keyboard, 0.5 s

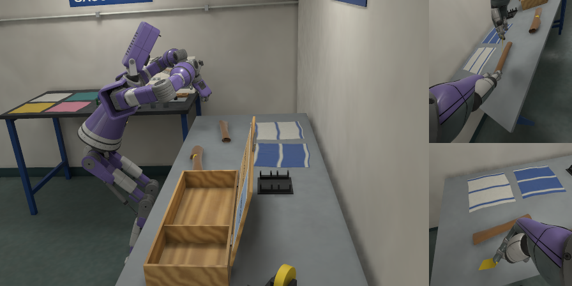R -93 574 2134, -12 77 63, 68 52 -51, 0, tips 7 54 120, 20 33 118, 6 47 63, -10 43 55. L -196 585 2381, -16 98 13, -74 -21 64, 30, tips 55 -104 74, 27 -143 97, 5 -153 102, -18 -145 97. Base. Camera 1628, -2 37 93, 100 6 0

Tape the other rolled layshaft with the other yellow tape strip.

R> d24 f2 w6 i11 e17 j2 index 0 1 1
